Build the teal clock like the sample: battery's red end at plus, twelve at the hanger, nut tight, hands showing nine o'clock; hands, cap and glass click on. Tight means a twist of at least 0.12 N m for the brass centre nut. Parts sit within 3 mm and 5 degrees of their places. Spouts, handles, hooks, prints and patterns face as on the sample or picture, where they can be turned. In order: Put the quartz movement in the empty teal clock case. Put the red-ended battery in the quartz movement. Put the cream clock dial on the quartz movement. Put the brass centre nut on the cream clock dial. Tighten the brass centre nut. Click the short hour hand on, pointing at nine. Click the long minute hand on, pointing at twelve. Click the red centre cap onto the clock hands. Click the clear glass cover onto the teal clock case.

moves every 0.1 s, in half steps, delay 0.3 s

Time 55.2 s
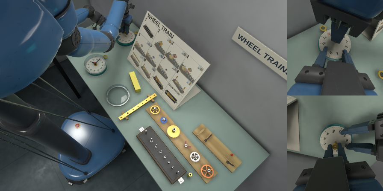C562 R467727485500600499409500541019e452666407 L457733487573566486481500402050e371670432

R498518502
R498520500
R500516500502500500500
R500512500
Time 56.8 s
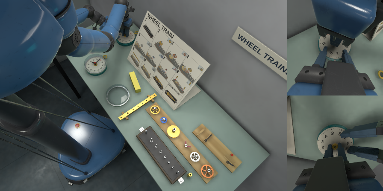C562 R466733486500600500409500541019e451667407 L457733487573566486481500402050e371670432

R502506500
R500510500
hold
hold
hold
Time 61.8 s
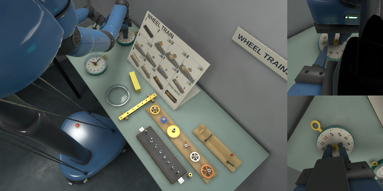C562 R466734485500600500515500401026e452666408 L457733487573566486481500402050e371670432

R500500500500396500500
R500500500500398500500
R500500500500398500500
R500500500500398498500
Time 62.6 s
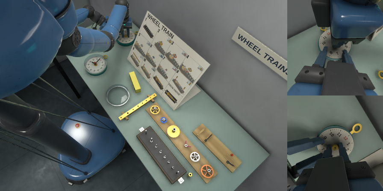C562 R466734485500600500599500514026e451666408 L457733487573566486481500402050e371670432

R500500500500396500500
R500500500500398500500
R500500500500398500500
R500500500500398500500
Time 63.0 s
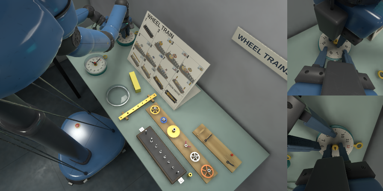C562 R466734485500600500560500580026e451666407 L457733487573566486481500402050e371670432

R500500500500404500500
R500500500500442500500
R500500500500480500500
hold
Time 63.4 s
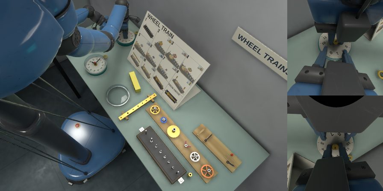C562 R466734485500600500478500598026e452666407 L457733487573566486481500402050e371670432

R500500502500500500474
hold
R500500500
hold
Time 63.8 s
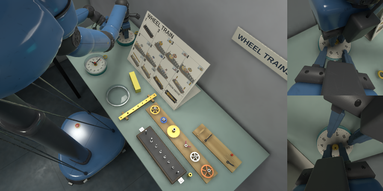C562 R466734485500600500461500592026e452666407 L457733487573566486481500402050e371670432

hold
hold
R500500500500544500500
R500500500500588500500
R500500500500602500500
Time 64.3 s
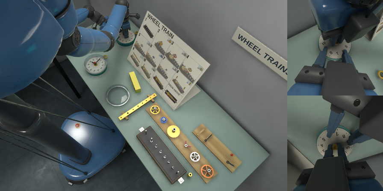C562 R466734485500600500461500592019e452666408 L457733487573566486481500402050e371670432

R500500500500602500500
R500500500500602500500
R500500500500602500500
R500500500500602500500
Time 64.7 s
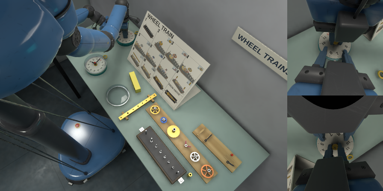C562 R466734485500600500513500599019e452666408 L457733487573566486481500402050e371670432

R500500500500602500500
R500500500500602500500
R500500502500604500500
R500500502500604500500
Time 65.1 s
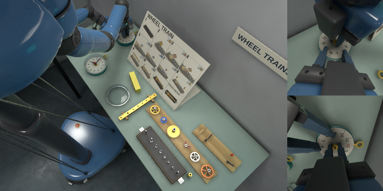C562 R466734485500600500578500562019e451666407 L457733487573566486481500402050e371670432

R502500502500602500500
R502500502500602500500
R502500502500602500500
R502500502502602500500
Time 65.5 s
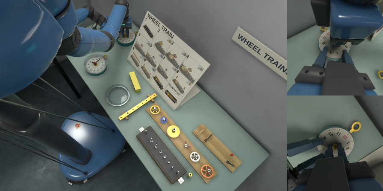C562 R466734485500600500598500479019e451666408 L457733487573566486481500402050e371670432

R502500502502604500500
R502500502500604500500
R502500500500602500500
R502500500500602500500
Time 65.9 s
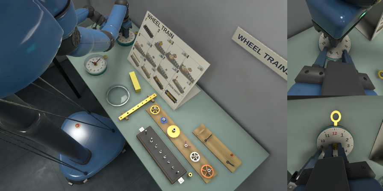C562 R466734485500600500563500423019e451666408 L457733487573566486481500402050e371670432

R502500500500602500500
R502500500500602500500
R502500500500604500500
R502498500500604500500
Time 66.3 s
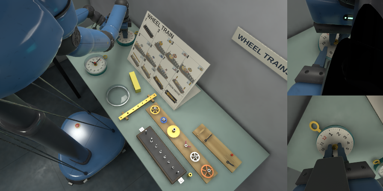C562 R466735485500600500490500400019e451666408 L457733487573566486481500402050e371670432

R502498500500602500500
R502500500500602500500
R502498500500596498510
R502498500500560498507
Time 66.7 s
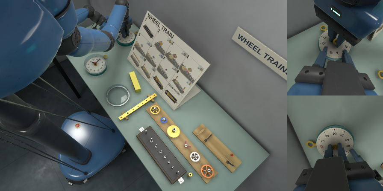C562 R466735485500600500423500436019e452666408 L457733487573566486481500402050e371670432

R502498500500520500500
hold
R500500500500492500500
R498502500500456500500
